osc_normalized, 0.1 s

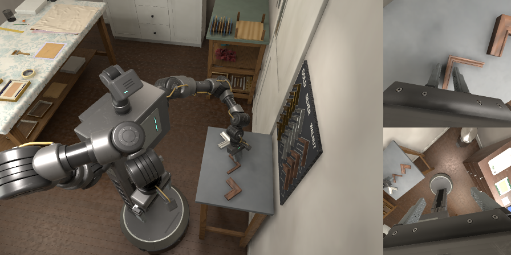R 394 -234 1476, 0 0 -100, 0 -100 0, 110. L 451 385 906, 27 -9 -96, -40 -92 -3, 28. Base. Camera 643 -411 2198, -34 52 -79, 84 54 -1

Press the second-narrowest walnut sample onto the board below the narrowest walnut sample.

[0.000, 0.000, 0.000, 0.000, 0.000, 0.000, -1.00, 0.000, 0.000, 0.000, 0.000, 0.000, 0.000, 0.48, 0.000, 0.000, 0.000]
